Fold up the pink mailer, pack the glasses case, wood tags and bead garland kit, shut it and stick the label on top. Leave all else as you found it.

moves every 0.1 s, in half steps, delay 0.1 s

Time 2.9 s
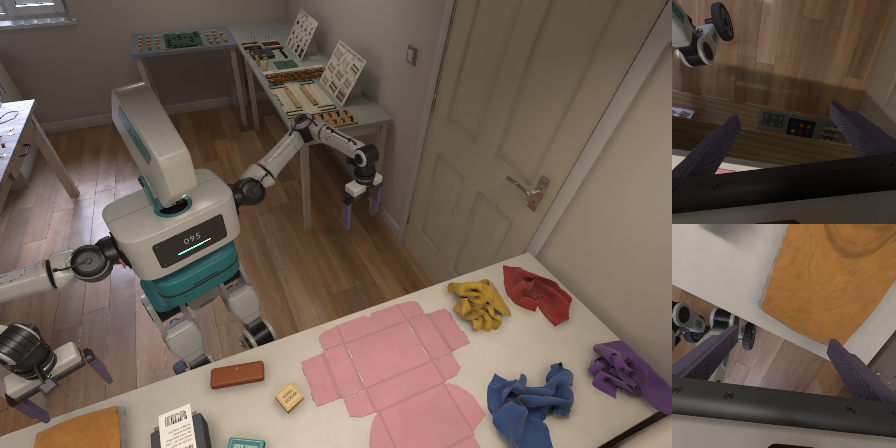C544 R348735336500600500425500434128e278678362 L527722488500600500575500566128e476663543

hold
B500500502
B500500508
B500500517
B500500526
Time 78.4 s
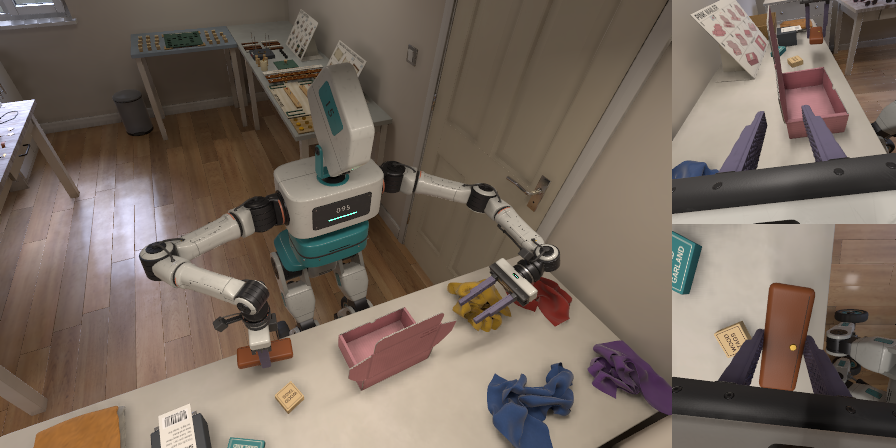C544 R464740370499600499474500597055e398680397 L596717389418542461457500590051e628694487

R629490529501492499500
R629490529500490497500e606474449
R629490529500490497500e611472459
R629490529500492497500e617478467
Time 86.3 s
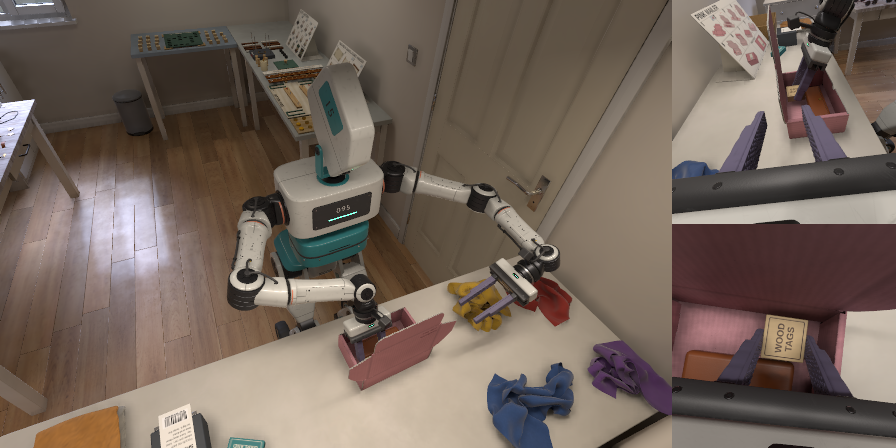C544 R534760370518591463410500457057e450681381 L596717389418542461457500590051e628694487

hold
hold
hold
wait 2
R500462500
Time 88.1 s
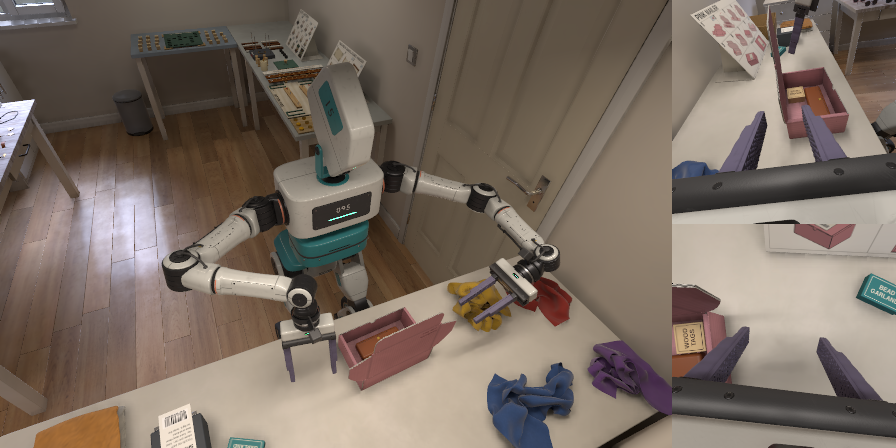C544 R488738352508595470402503481098e410676390 L596717389418542461457500590051e628694487

R403504410506520503508e478506512
R403504408506520503500e487502507
R404506409506520503507e501502499
R409516413506518503500
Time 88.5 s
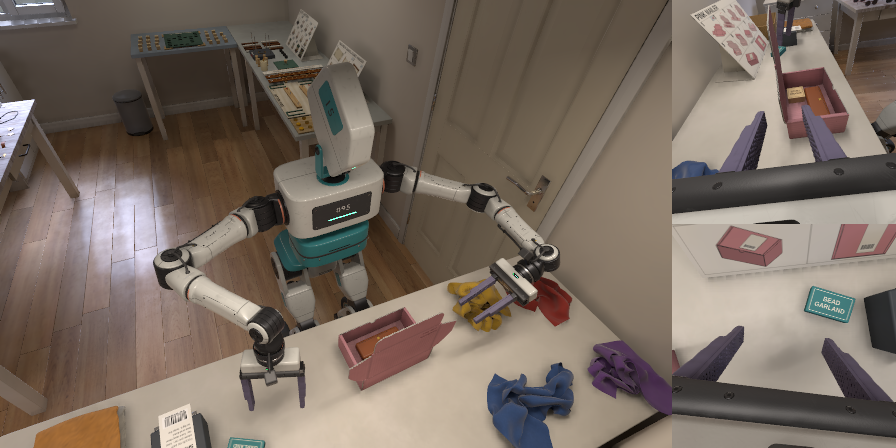C544 R467739332503597475400502496113e404678393 L596717389418542461457500590051e628694487

R419528423506516503500
R451548450501510501500
R484562482499504501500
R498542496499502501500
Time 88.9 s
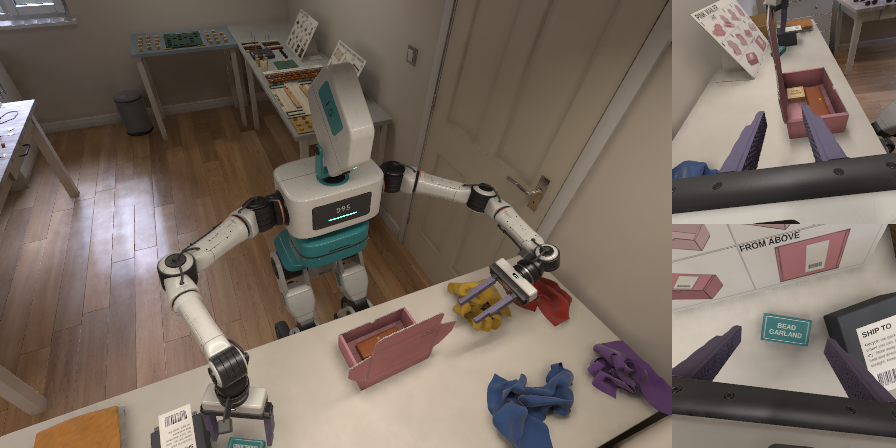C544 R450745317499598480400501507120e407680391 L596717389418542461457500590051e628694487

R501514499
hold
hold
R497526497
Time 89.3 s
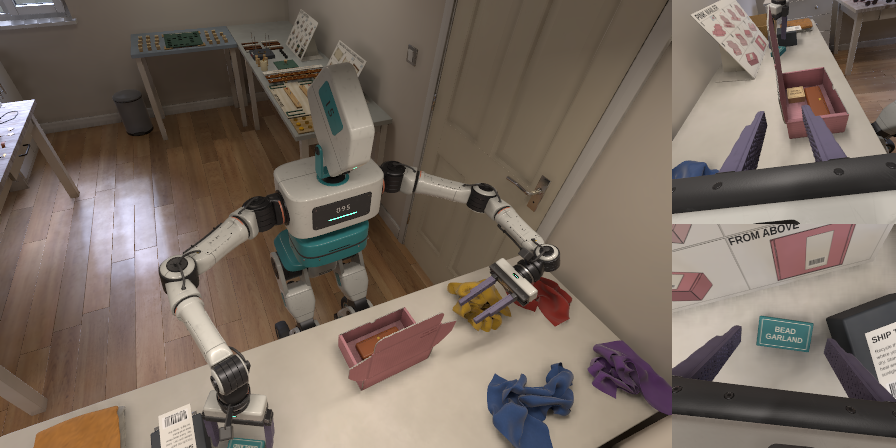C544 R450751316499598480400500508120e407682391 L596717389418542461457500590051e628694487

R494552497500498500490
R494558497
R499546499
R500526500
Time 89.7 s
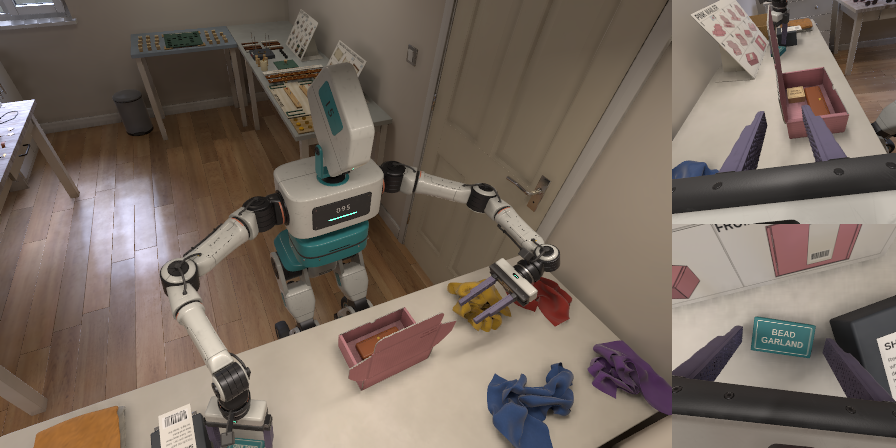C544 R449759316499598480400500507109e407685391 L596717389418542461457500590051e628694487

R500510500
hold
R500500500500500500474
hold
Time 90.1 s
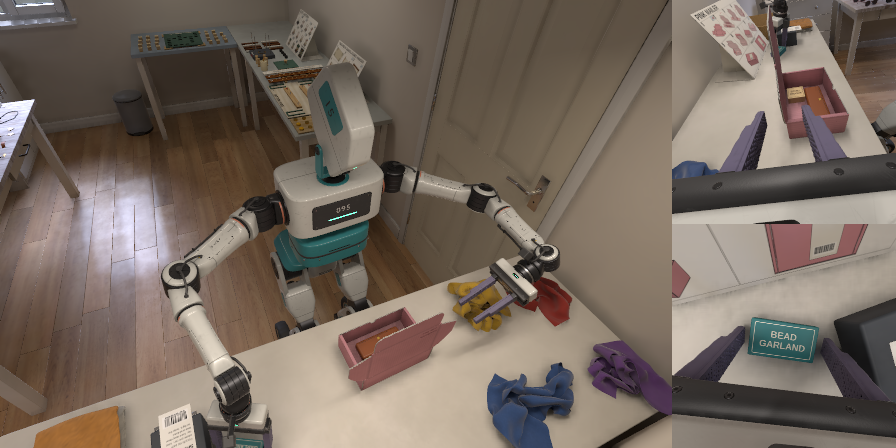C544 R449763316499598480400500507110e407687390 L596717389418542461457500590051e628694487

hold
hold
R500500500500500500494
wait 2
R500460500
R503420503
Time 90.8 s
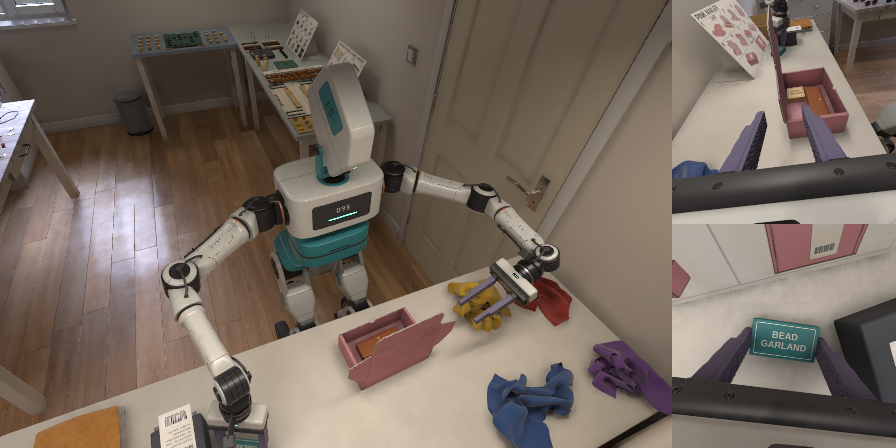C544 R449762316499598480400500507088e407686391 L596717389418542461457500590051e628694487

R522400521500498500500
R543406541500494500500e496462507
R569436563500488500500e502466504
R590470583501486501500
